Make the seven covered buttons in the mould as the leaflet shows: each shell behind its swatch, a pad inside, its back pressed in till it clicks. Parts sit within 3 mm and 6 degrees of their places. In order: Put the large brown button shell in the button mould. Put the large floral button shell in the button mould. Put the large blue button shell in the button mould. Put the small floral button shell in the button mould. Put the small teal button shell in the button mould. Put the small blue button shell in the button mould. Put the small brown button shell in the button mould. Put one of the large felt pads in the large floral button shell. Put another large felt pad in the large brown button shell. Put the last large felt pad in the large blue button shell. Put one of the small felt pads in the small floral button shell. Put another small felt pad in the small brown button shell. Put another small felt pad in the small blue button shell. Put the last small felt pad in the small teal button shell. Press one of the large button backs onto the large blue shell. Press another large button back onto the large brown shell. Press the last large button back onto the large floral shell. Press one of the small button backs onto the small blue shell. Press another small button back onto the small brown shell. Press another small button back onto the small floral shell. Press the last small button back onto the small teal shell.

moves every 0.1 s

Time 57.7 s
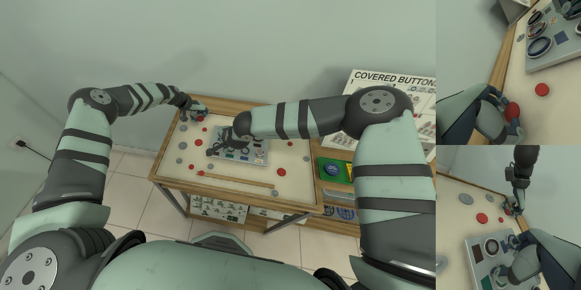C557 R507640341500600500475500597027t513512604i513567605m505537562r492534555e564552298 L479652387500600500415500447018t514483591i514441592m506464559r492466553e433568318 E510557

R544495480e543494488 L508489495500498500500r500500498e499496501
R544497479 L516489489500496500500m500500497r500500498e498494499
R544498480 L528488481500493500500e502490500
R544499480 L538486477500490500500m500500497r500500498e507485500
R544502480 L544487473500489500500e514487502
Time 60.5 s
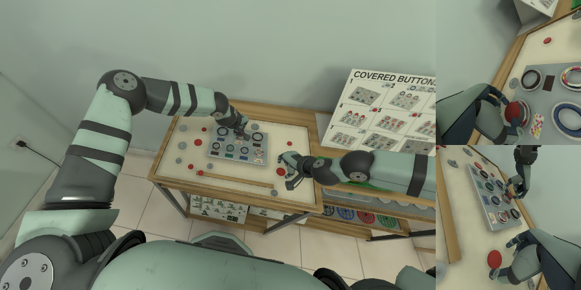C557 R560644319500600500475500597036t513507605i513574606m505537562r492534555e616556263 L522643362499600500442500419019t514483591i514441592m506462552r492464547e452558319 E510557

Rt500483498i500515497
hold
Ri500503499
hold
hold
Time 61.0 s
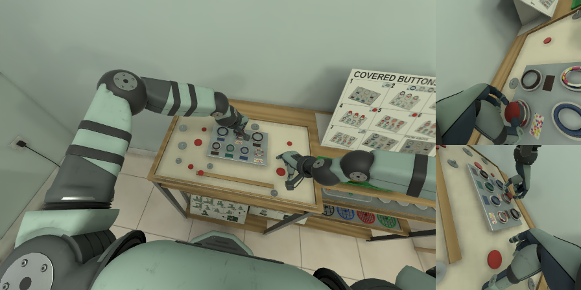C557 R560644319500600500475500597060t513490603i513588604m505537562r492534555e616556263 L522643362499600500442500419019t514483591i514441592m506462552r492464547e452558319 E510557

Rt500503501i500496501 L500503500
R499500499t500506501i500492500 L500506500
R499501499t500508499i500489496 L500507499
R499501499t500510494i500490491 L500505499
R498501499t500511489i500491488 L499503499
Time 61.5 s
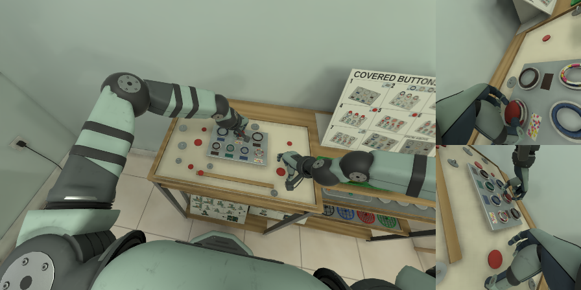C557 R560645319500600500475500597044t513499603i513576601m505537562r492534555e616557263 L523646362499600500442499419019t514483591i514441592m506462552r492464547e453560320 E510557

Rt500511488i500496493
R499501499t500505494i500496495
R499501499t500504496i500497498
R499506499t499501500i500497499
R499510499t500500499i500500499
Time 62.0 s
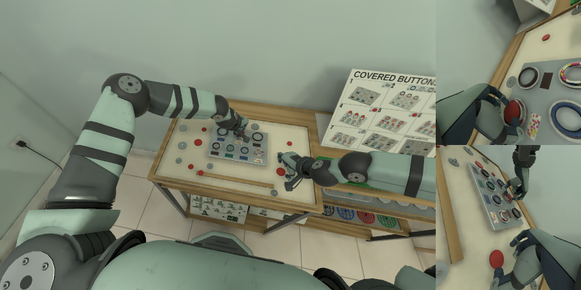C557 R560646319500600500475499597030t513510592i513568592m505537562r492534555e616557264 L523646362499600500442500419019t514483591i514441592m506462552r492464547e453560320 E510557

R500512499t500501499i500499499
R499510500t500504498i500497499m500500499r500500499
R499508499t500500499i500499500m500500501r500500501
R499506499t500500499i500501500m500500501
Rt500499500m500500501r500500501
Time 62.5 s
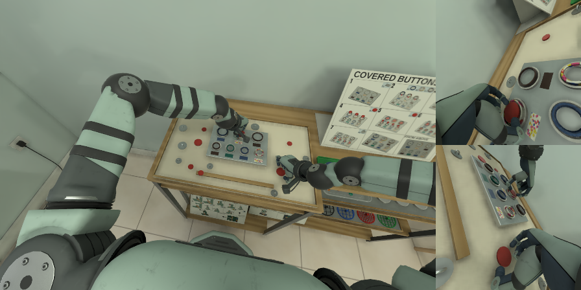C557 R560652319500600500475499597028t513511591i513567591m505537563r492534556e616561265 L523646362499600500442499419019t514483591i514441592m506462552r492464547e453560320 E510557

hold
hold
R499500499t500504500i500496501 L499500499t500497499i501504499
Rt501506500 Lt501500500i500501500
R499500499i501495500 L500500498t500501500i500499500
Ri501495500
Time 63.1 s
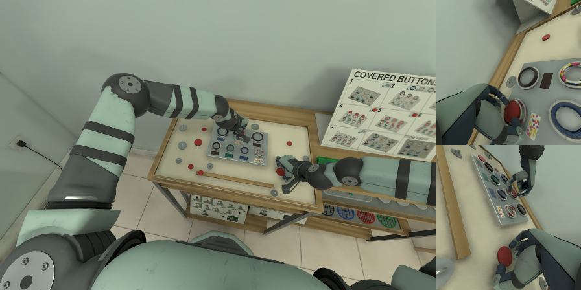C557 R560652319500600501475499597022t513515591i513564592m505537563r492534556e616561265 L523647362499600500442500419019t514483591i514441592m506462552r492464547e453560320 E510557

Ri501495500 L499499499500500499500t500502500i500498500
Rt500501500i500495500 L499497499t500502500i500498500
Rt500501500i500495500 L499496499t499505500i499494500
Rt500498500i500499500 L499495499t497506500i499492500m500501504r500501504
Rt500501499i501498499m500500499r500500499 L499493499t498504500m500500505
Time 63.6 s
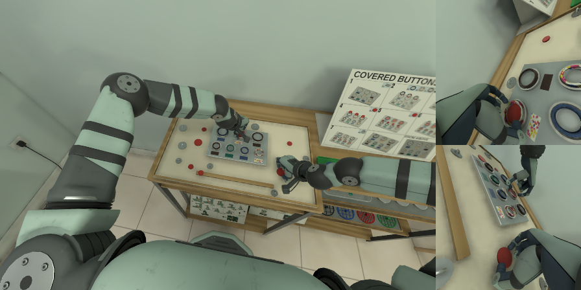C557 R560652319500600501475499597019t514516591i514559592m505537563r492534556e616561265 L523646361500600500442500419027t513488591i513435592m506462553r492465547e453560320 E510557

Rt500503499i501497498m500500497r500500497 L498491499m500500505r500501504
Rt500504499i501495498 L493491499m500500505r500501505
Rt500504499m500500497 L486494497m500501504
R498496499t500503499m500500497r500500498 L475497495t501500500m500501504r500501504
R498492501t500502499i500495499r500500498 L467498494r500500502
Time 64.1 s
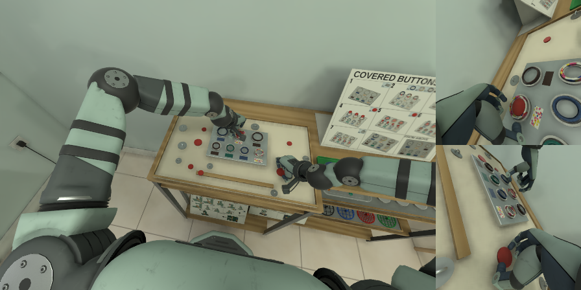C557 R560652318500600500475500597018t514517591i514559592m505537559r492534553e616561265 L518642361500600500442500419030t512490591i513432592m506463561r492466555e447557319 E510557

R494488507m500500497r500500498 L462499493e465498497
R490487516r500501498 L461500492e465500496
R484486530 L462501493e466500494
R479485541 L463502493e467500492
R476485547 L462505493
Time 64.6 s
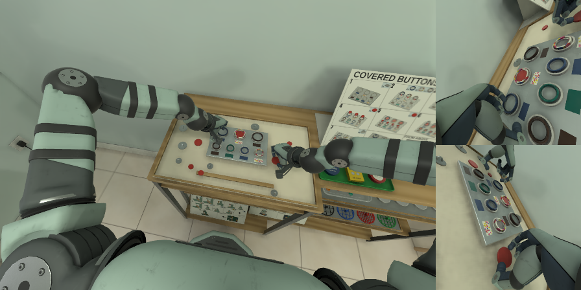C557 R554645330500600500475500597018t514517591i514559592m505537556r492535550e608555275 L498643357500600500442500419030t513490591i513432592m506463562r492466556e429555317 E510557

R475486547 L463505493
R475490546e466500530 L463507492
R477493544e467505527 L465508492
R482500534e473508521 L473510494
R488504523 L482510496
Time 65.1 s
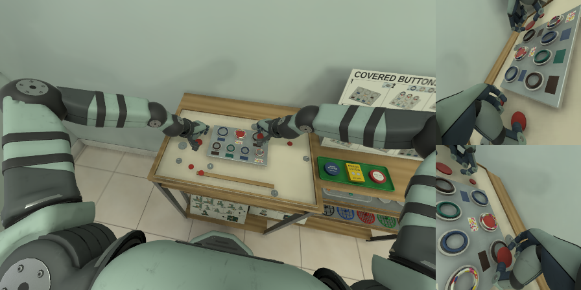C557 R543641353500600500475500597018t514517591i514559592m505537556r492535550e593555288 L481647354500600500442500419030t513490591i513432592m506463562r492466556e414557310 E510557

R495504511 L492506497
L498502498
hold
R501499498
hold
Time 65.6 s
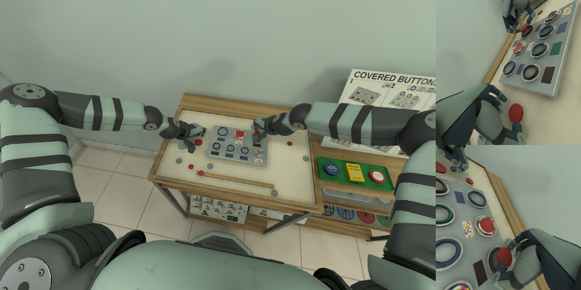C557 R541643356500600500475500597018t514517591i514559592m505537556r492535550e590556290 L478649353500600500442500419030t513490591i513432592m506463562r492466556e412559310 E510557

hold
hold
L501499500
hold
hold
hold
